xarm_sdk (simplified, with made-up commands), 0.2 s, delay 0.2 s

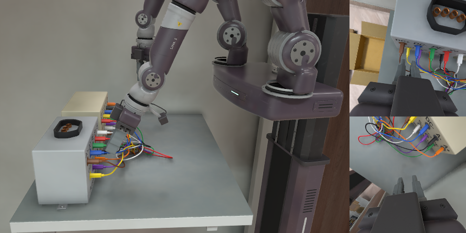R 361 -307 235, 3 3 -100, 72 -70 0, 25. L 516 103 146, 46 -8 -88, -16 -99 1, 16. Base. Camera 561 895 524, -25 -91 -34, -97 25 4
right.set_servo_cartesian([361.0, -307.2, 235.3, -179.8, -2.3, 45.8])
right.set_gripper_position(224)
left.set_servo_cartesian([515.9, 103.2, 146.1, 179.7, -28.0, -9.1])
left.set_gripper_position(140)
base.move(0.0, 0.0, 0.0)

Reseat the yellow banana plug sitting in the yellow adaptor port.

right.set_servo_cartesian([362.0, -307.1, 235.0, -179.9, -2.3, 45.8])
left.set_servo_cartesian([506.6, 117.3, 177.1, 180.0, -21.2, -9.2])
left.set_gripper_position(222)
base.move(0.1, 0.0, 0.0)
